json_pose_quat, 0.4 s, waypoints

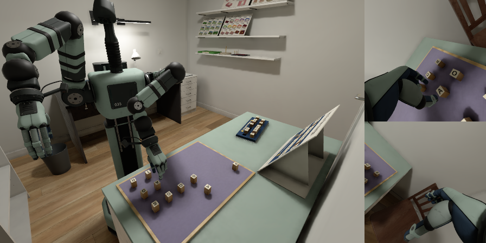R 483 -293 302, 0 0 -100, 100 0 0, 81, tips 13 -10 103, 18 89 104, 3 90 105, -11 90 102. L 527 -9 86, 0 1 -100, -99 -13 0, 20, tips 13 -17 104, 13 -62 105, 5 -37 62, -8 -34 55. Base. Camera 1002 -182 561, -76 46 -45, 52 85 -1
{"right": {"position": [0.483, -0.293, 0.302], "rotation": [0.001, -0.707, -0.707, 0.000], "gripper": 0.081, "thumb": [0.013, -0.010, 0.103], "index": [0.018, 0.089, 0.104], "middle": [0.003, 0.090, 0.105], "ring": [-0.011, 0.090, 0.102]}, "left": {"position": [0.527, -0.009, 0.086], "rotation": [0.005, -0.751, 0.660, 0.002], "gripper": 0.020, "thumb": [0.013, -0.017, 0.104], "index": [0.013, -0.062, 0.105], "middle": [0.005, -0.037, 0.062], "ring": [-0.008, -0.034, 0.055]}, "base": [0.000, 0.000, 0.000]}

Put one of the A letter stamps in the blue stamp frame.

{"right": {"position": [0.482, -0.293, 0.302]}, "left": {"position": [0.528, -0.006, 0.086]}}
